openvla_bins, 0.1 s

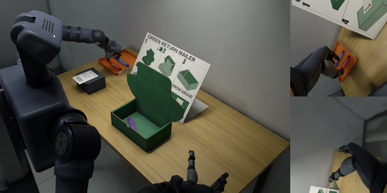R 185 204 888, 43 -58 69, 82 57 -4, 96, tips 15 -12 123, 21 106 124, 4 106 125, -13 107 122, -28 104 102. L -179 -209 1669, -24 48 84, -89 24 -39, 18, tips 15 -24 125, 15 -70 126, 7 -43 74, -10 -40 66, -21 -39 59. Base. Camera 963, 1 -79 -61

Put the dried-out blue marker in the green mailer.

128 128 128 128 128 128 255 128 128 128 128 128 128 128 128 128 128 128 128 128 128 128 132 117 146 128 125 119 47 128 128 128 128 128 128 128 128 128 128 128 128 128 128 128 128 128 128
